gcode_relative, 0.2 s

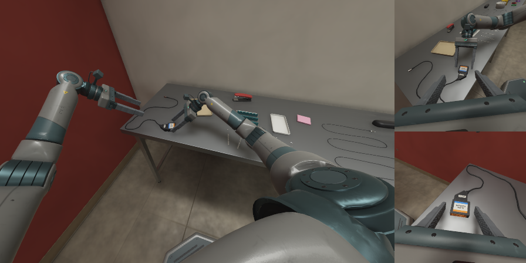R 728 -202 891, 28 69 -67, 92 -39 -1, 89. L 757 -49 1045, -5 -76 -64, -100 6 0, 91. Camera 129 -40 1431, 62 -34 -70, -48 -88 0

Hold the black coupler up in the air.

T1 G91 G1 X1.7 Y5.2 Z-6.1 A-0.1 B-0.3 C-0.4 S89.0
